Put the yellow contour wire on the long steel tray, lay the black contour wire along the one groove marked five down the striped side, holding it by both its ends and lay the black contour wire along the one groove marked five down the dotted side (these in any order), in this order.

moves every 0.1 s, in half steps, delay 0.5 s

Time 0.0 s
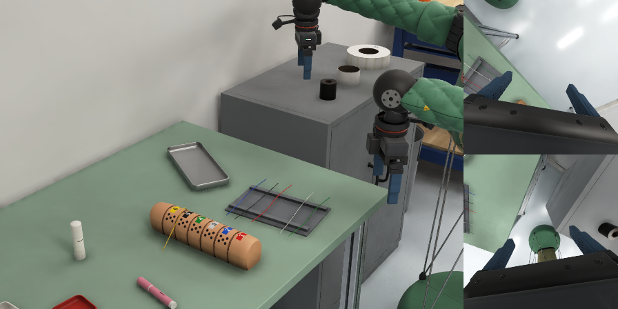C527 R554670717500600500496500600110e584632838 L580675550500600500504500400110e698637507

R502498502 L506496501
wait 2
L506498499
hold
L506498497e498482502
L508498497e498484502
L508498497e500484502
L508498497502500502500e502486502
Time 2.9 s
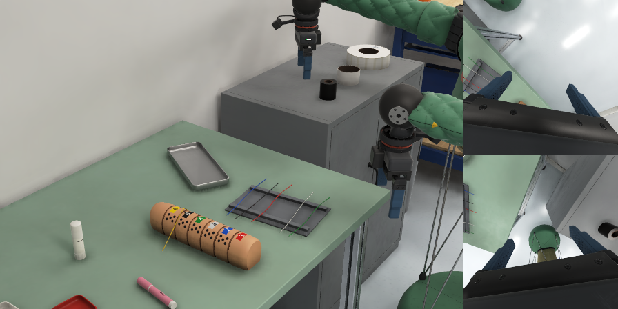C527 R554670717500600500496500600110e584632838 L581679545499600507499507400110e701644507

L493502507502506500500
L491502509502506500500
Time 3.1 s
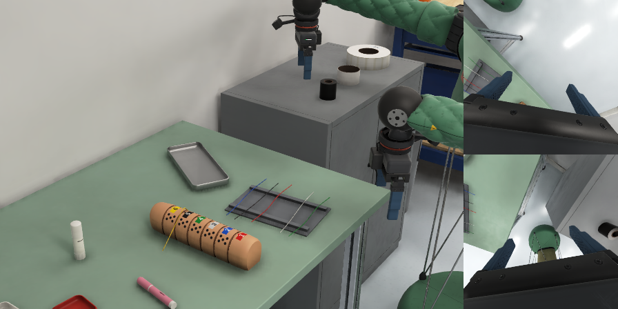C527 R554670717500600500496500600110e584632838 L580680545499600508498508400110e701647506

L491500511500506502500
Re497504492 L490500512500508502500e468530501
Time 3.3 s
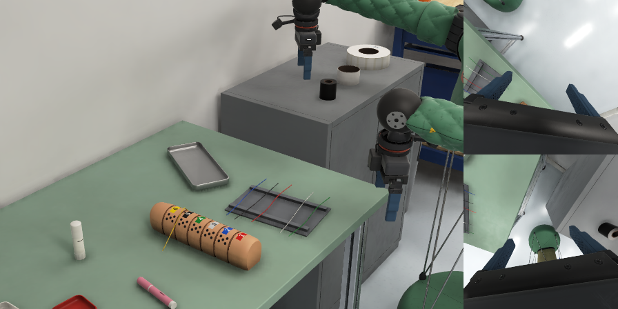C527 R554670717500600500496500600110e584632838 L579681546498600509496509400110e700649506

L490498512500508502500e468526501
L486496514500508502500e462528499
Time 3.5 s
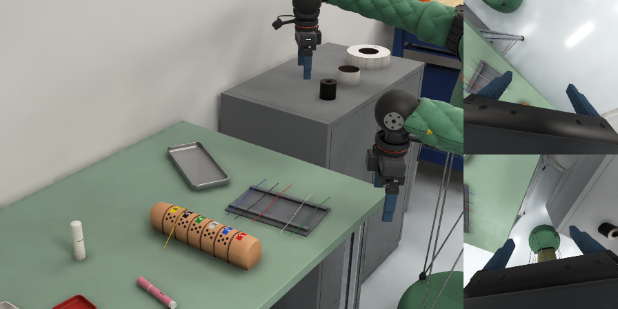C527 R554670717500600500496500600110e584632838 L578681546499600510494510401110e698651506

L484496514500508500500e460526500
L486496514500508500500e462518501
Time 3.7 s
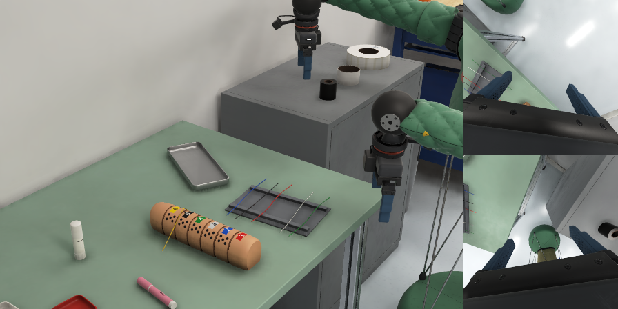C527 R554670717500600500496500600110e584632838 L577682547499599510491510401110e696653506

Re495502493 L486494514500508500500e464512503
L486492514500508502500e464512501
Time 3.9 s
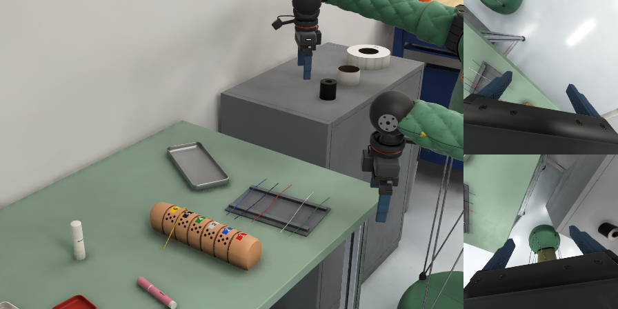C527 R554670717500600500496500600110e584632838 L576682548498599510489510401110e695655506

L484488516498508502500e460512502
L484488516498508500500e460508502
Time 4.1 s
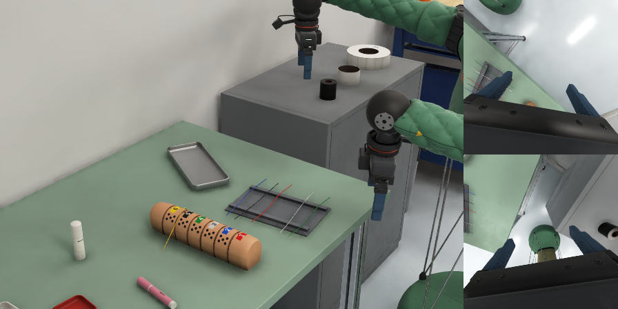C527 R554670717500600500496500600110e584632838 L574682549499599511486510402110e692657506

L486490516498508500500e464504501
L488488514498508500500e466504503
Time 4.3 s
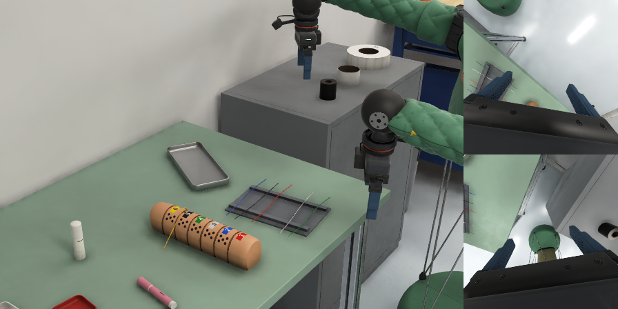C527 R554670717500600500496500600110e584632838 L572682551499599511483510402110e690657506

L488488514498508500500e466502503
L488488514498508500500e466498503
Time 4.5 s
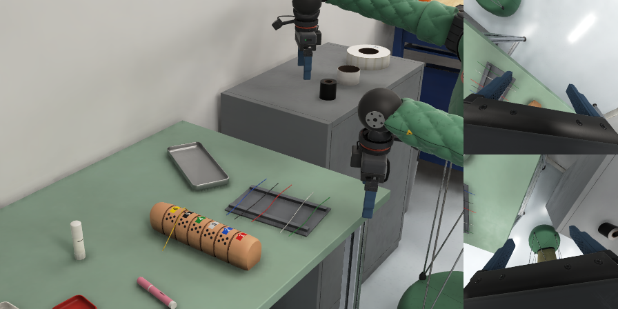C527 R554670717500600500496500600110e584632838 L570681552499599510480510402110e687658507

L486486514498506502500e466496503
L488484514496506503500e468496504
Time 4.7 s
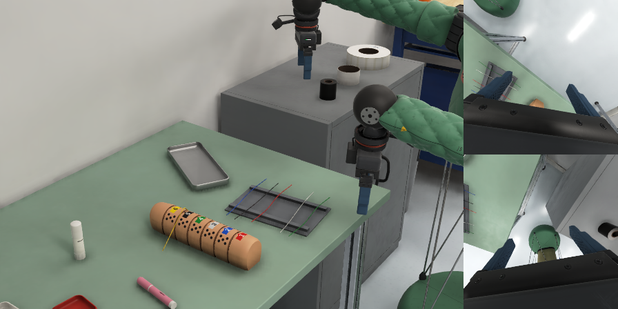C527 R554670717500600500496500600110e584632838 L569681553499600510478509403110e685658507

Re495502493 L488484514496506501500e468494504
Re493512491 L490484514496506501500e468492504
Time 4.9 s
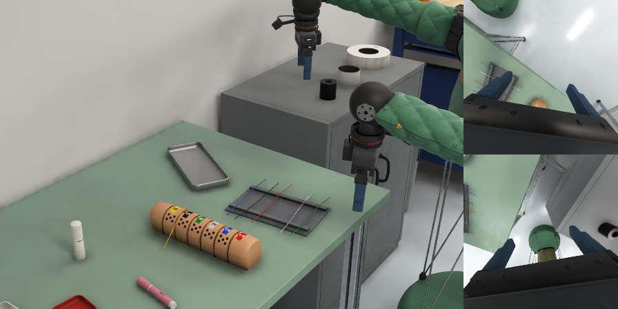C527 R554670717500600500496500600110e584632838 L567680555499600509475509404110e682657507

L491484511496506501500e473494506
L491484509496506501500e473494506
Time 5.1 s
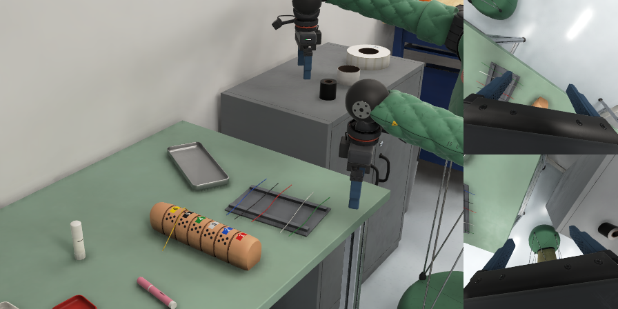C527 R554670717500600500496500600110e584632838 L565679556499600509472508404110e680657507

L491484509496506501500e473492506
L493486509e475492506
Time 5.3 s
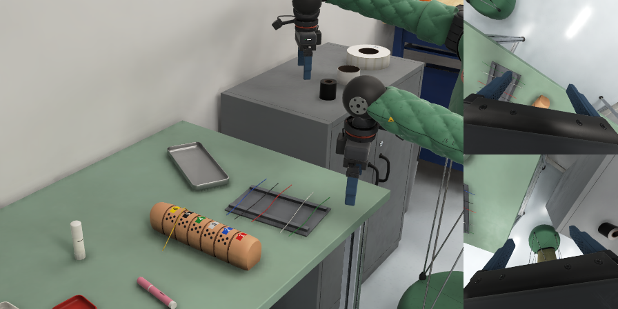C527 R554670717500600500496500600110e584631838 L564677557499600507470507405110e678656508

L493484509498504500500e477490505
L493486509496504501500e477488505
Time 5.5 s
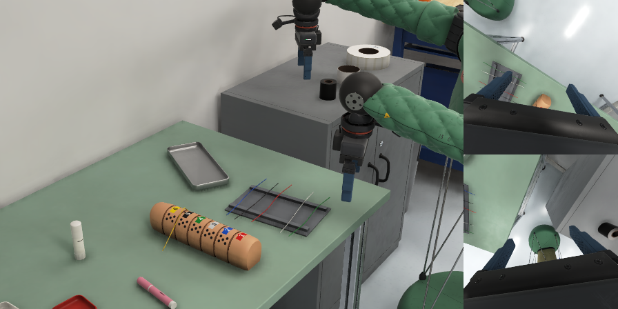C527 R554670717500600500496500600110e584633838 L563676558499600506468505405110e676655508

L495486509496504501500e477490505
L497486507496504501500e480490505
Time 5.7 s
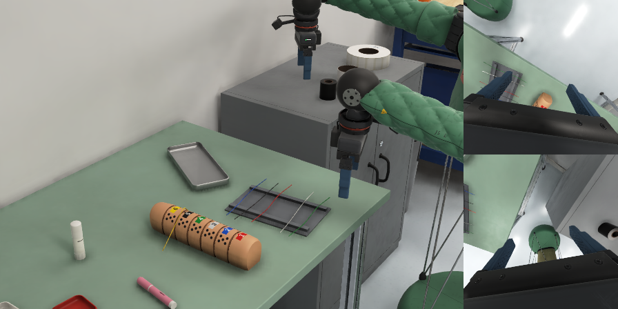C527 R554670717500600500496500600110e584632838 L562675559499600505466504406110e674654508

L497486507498504500500
L497488507498504500500
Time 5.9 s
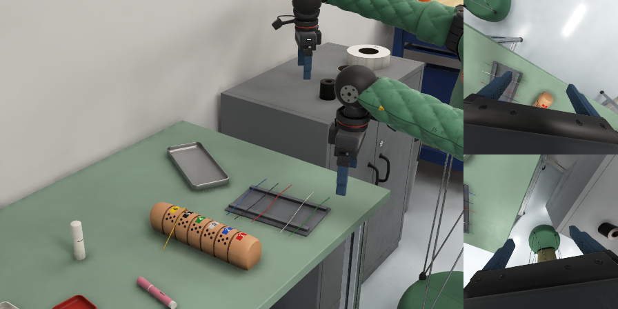C527 R554670717500600500496500600110e584632838 L561674560499600504465504406110e673653509

L497490507
L499490504498502500500e484490504
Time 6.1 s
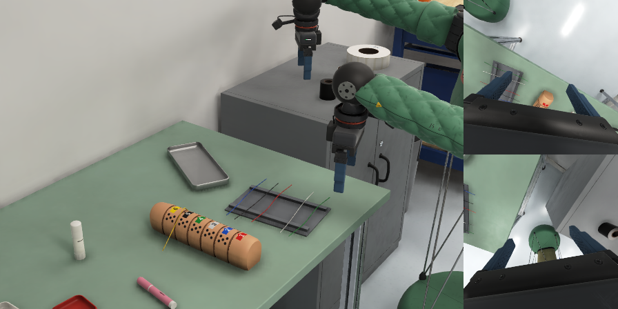C527 R554670717500600500496500600110e584632838 L560673560499600502463502407110e672651509

L499490504
L501490504
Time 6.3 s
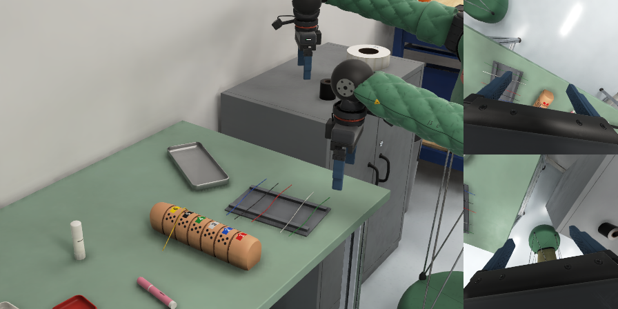C527 R554670717500600500496500600110e584632838 L559672561499600502462501407110e671650509

L501492504498500500500
hold
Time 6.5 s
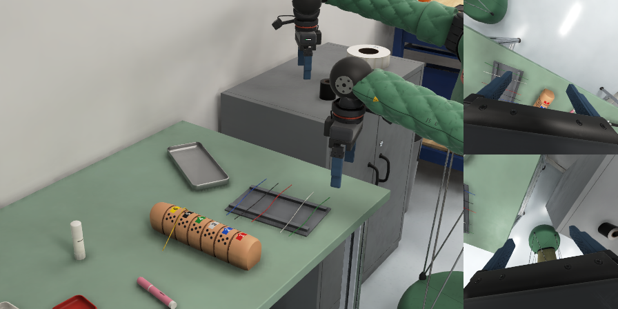C527 R554670717500600500496500600110e584632838 L559671561499600501461501408110e670650509

hold
hold
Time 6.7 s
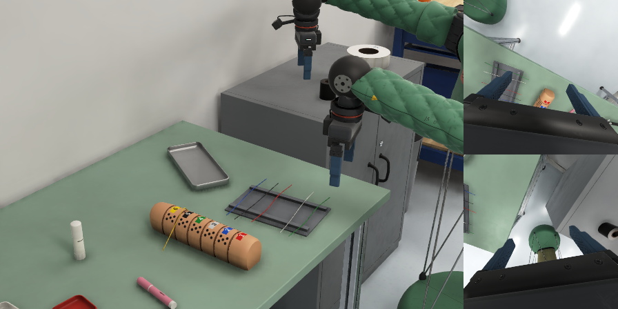C527 R554670717500600500496500600110e584632838 L558670561499600501460500408110e670649510

hold
hold
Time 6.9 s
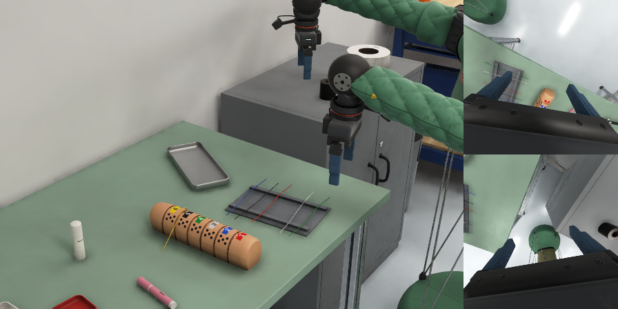C527 R554670717500600500496500600110e584632838 L558670561499600500460500408110e669649510

L503494504
L505492505
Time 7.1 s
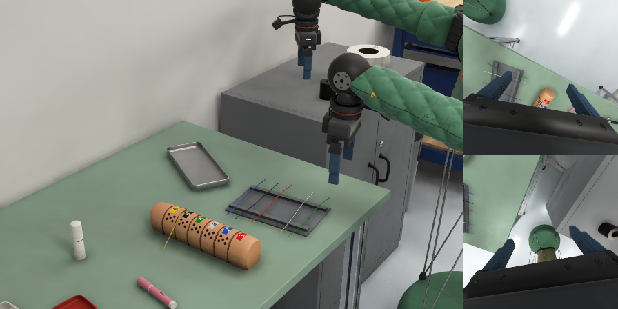C527 R554670717500600500496500600110e584632838 L558670561499600500460499408110e669649510

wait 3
L485500508500512500496
L462504516500524500487
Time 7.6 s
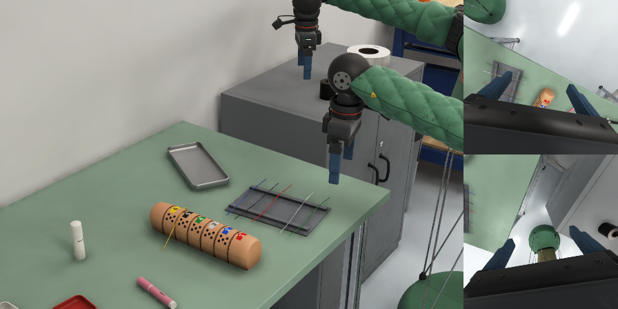C527 R554670717500600500496500600110e584632838 L558669562499600500460499408110e669649510

L435508525498540500500
L414512532498552500491e407488529
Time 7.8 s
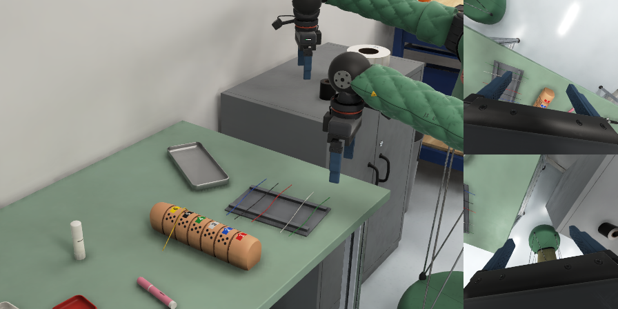C527 R554670717500600500496500600110e584632838 L558669562499600500460499408110e669649510

L398516537500560500500
L390516540500564500490
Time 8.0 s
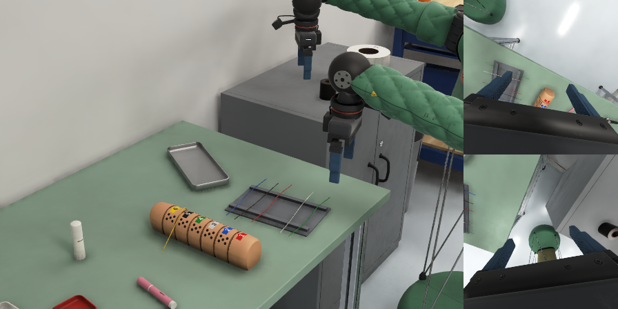C527 R555670717500600500496500600110e584632838 L557669562499600500458500409110e668648510

L390518540498566502500
L390516540498566502490e390498554
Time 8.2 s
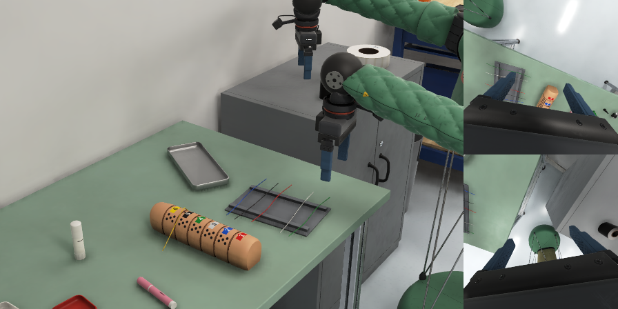C527 R555670717500600500496500600110e584632838 L551670564499600500446499416097e661648512

L390516540498566502500e391494560
L390516540498566502490
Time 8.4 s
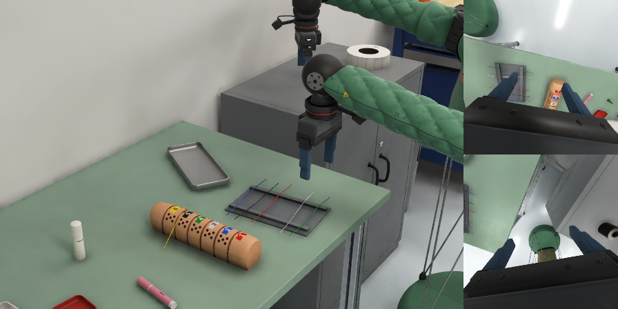C527 R554670717500600500496500600110e584633838 L540672568500600500429500430088e652647515

L390518540500566500500
L390518540500566500490
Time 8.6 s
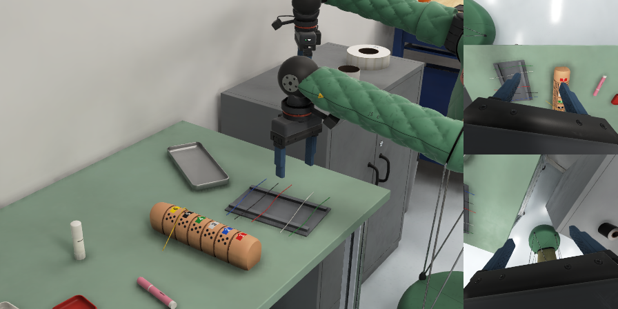C527 R554670717500600500496500600110e584632838 L528675572500600500414500448078e641647520

L389518540498566502500e393504586
L390516540498566502491e400500591
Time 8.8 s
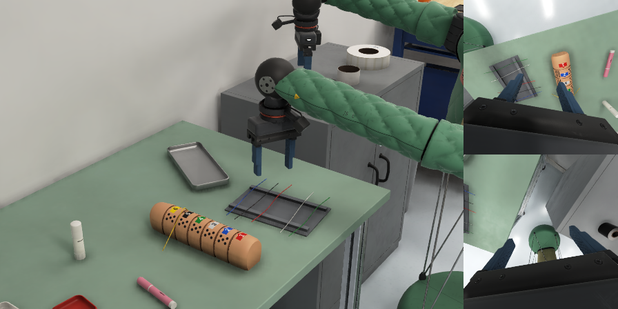C527 R554670717500600500496500600110e584632838 L516677576500600500405500470068e631646525

L396514537498564502500e401500597
L406514536498558502497
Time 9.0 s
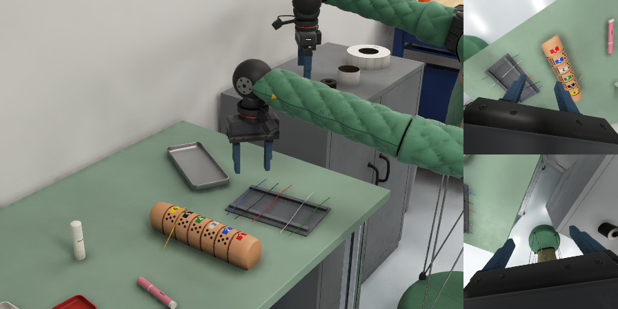C527 R554670717500600500496500600110e584632838 L505679580500600500400500494058e621646532

L429510526498542502500
L452506519498530502500
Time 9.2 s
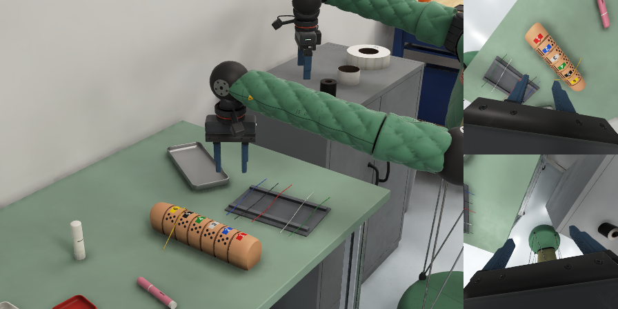C527 R554670717500600500496500600110e584632838 L493681584500600500402500517048e611646539

L479500507500516502500
L494496503
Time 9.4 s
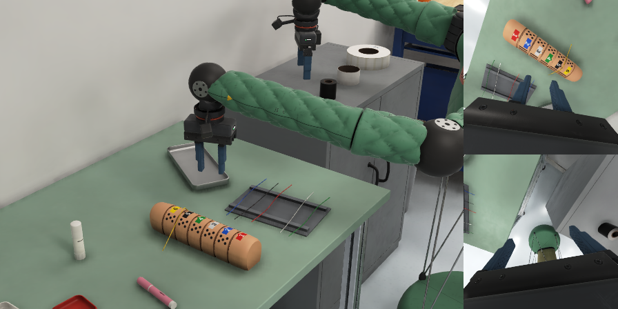C527 R554670717500600500496500600110e584632838 L482683588501600500408500540039e602645548

hold
hold
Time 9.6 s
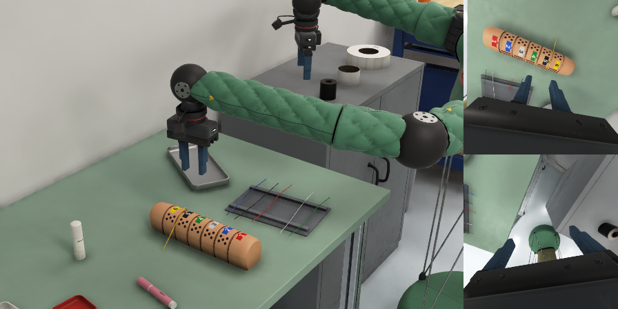C527 R554670717500600500496500600110e584632838 L473685591501600500416501555036e595646556

L502518500498500500497
L502542498498500500490
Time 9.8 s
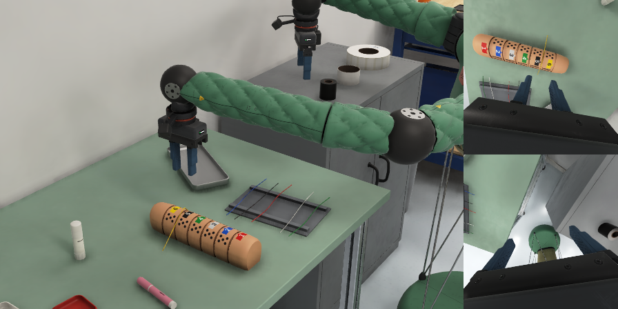C527 R554670717500600500496500600110e584632838 L470686591500600500420500560036e593646558

L501568496e490534512
L499580494500498502494e488538512
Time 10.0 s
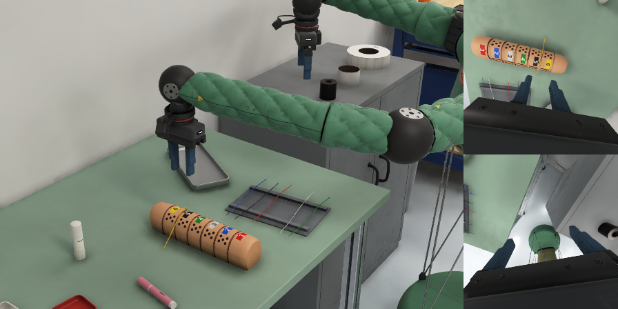C527 R555670717500600500496500600110e584632838 L470686591500600500420500561036e593646558

L501580494
L501572494500498500496
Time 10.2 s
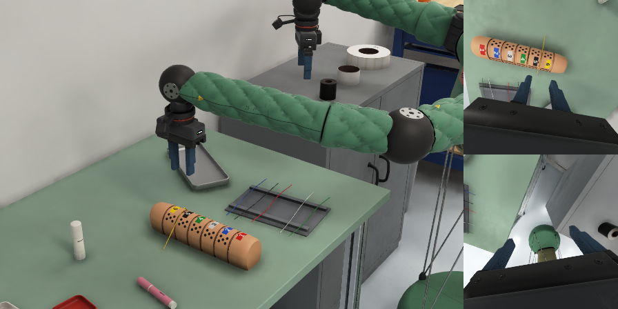C527 R555670717500600500496500600110e584632838 L470687591500600500420500561036e593646558

L502550498
L502534500
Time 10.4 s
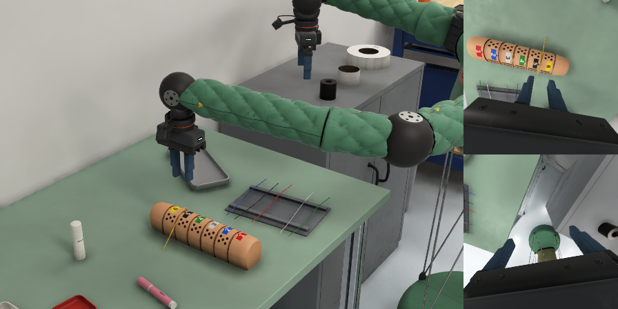C527 R554670717500600500496500600110e584632838 L470694591500600499420500561026e593649558

L502514502
hold
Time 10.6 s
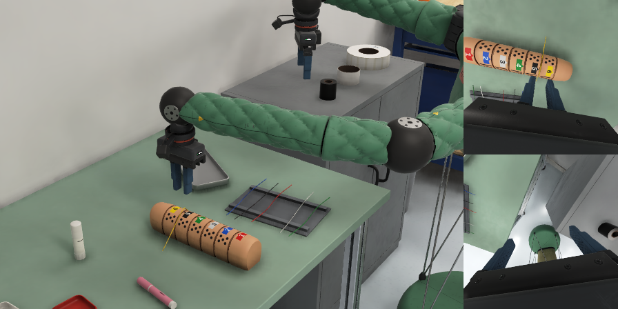C527 R554670717500600500496500600110e584632838 L470703590500600500420500560022e593653557

hold
L502496502500500500482
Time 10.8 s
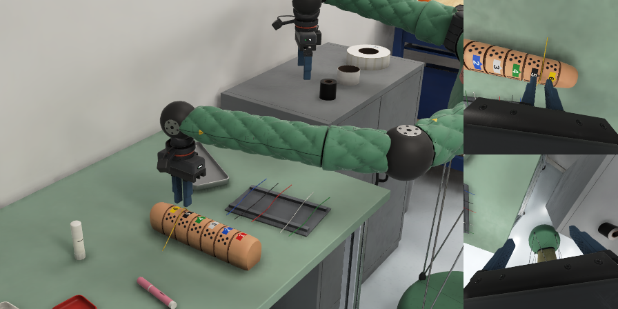C527 R554670717500600500496500600110e584632838 L469709589500600500420500560018e593656557

hold
hold
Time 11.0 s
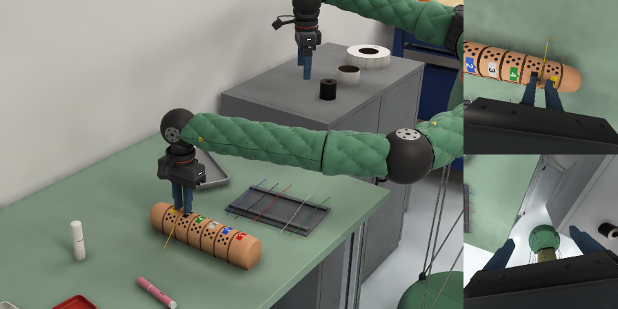C527 R554670717500600500496500600110e584632838 L469712589500600500420500560018e593657557

hold
hold
hold
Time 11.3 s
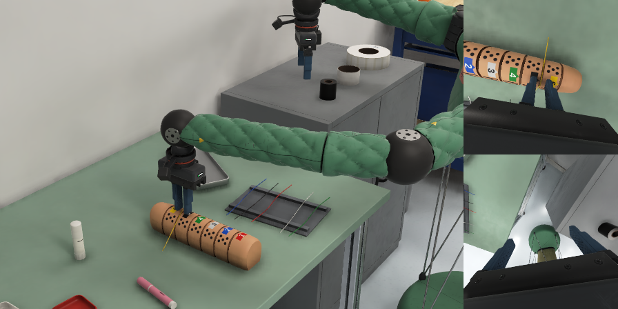C527 R554670717500600500496500600110e584632838 L469712589500600500420500560018e593657557

L504474501
L502450502500500502500
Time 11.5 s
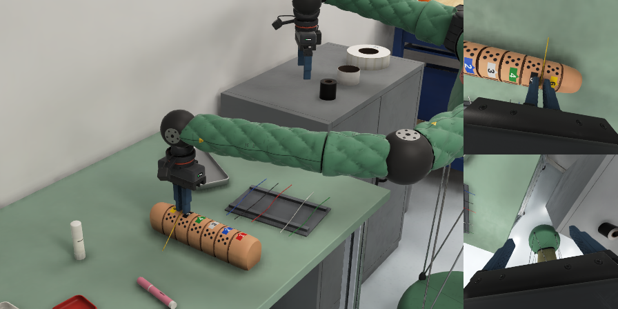C527 R554670717500600500496500600110e584632838 L469712589500600500420500560001e593657557

Re495510495 L501420504501492508500e493472509
L499404508502482516500e502466500
L502402530501474522500e507470495
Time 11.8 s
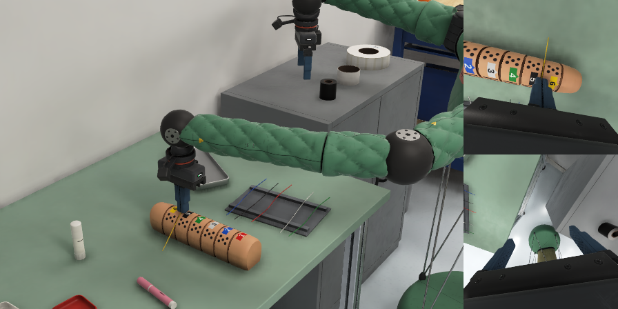C527 R554670717500600500496500600110e584632838 L469712589500600500420500560001e593657557

L504422560503472524500e502482500
L509460590504472526500
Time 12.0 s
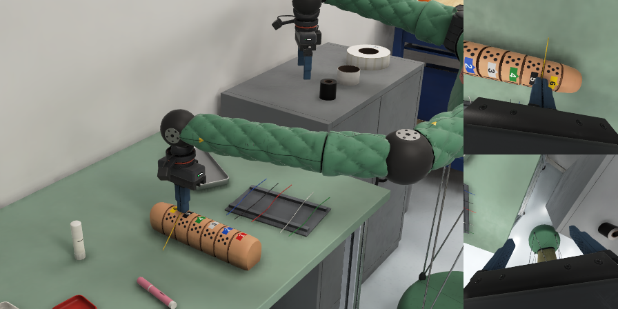C527 R554670717500600500496500600110e584632838 L469709589500600500420500560001e594656557

L508492602503472524500
L510510612504470526500
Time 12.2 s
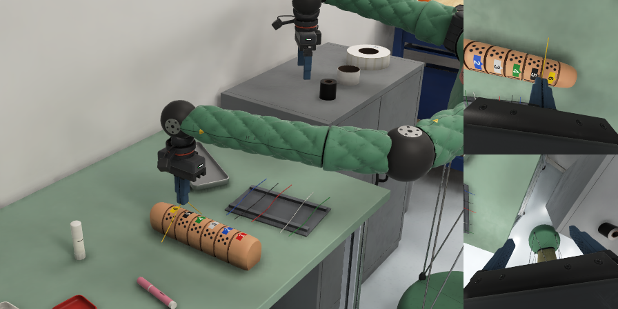C527 R554670717500600500496500600110e584632838 L469701589496600500418497557001e595652555

L512512611504472526500e482516519
L513510609504472526500e479510523
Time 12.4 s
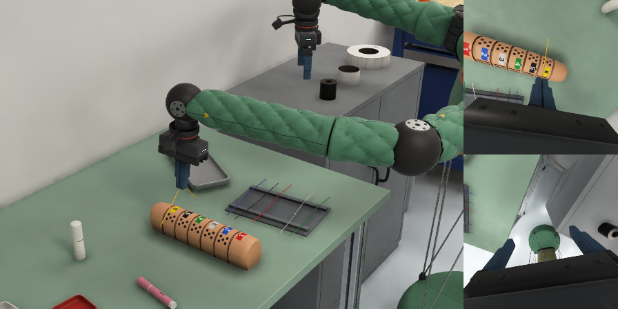C527 R555670717500600500496500600110e584632838 L469691593487599500413489548001e597649553

L513508609504472526500
L513510609503472524500
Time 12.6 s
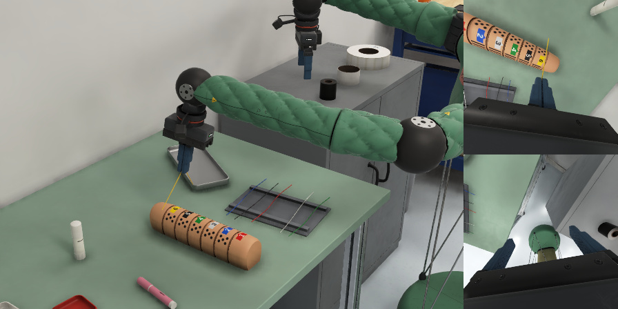C527 R555670717500600500496500600110e584632838 L470688603478598500410480539001e598649552

L511512609503472524500
L511512609504472526500e457516555
